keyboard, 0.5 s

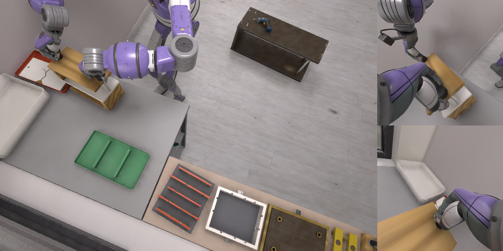R -562 734 594, -1 100 1, -100 -1 -7, 0, tips 25 47 118, 20 56 123, 4 64 124, -13 59 121. L -359 734 498, 1 100 0, 79 -1 -61, 42, tips 16 -19 124, 21 -76 126, 4 -76 125, -13 -75 121. Base. Camera 1721, 3 94 35, 100 -3 0

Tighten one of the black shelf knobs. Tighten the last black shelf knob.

R> thumb -8 -13 7 index 0 3 2 middle 0 4 3 ring 0 0 1 L> q11 x20 thumb -1 -10 0 index 0 11 0 middle 0 9 0 ring 1 12 0
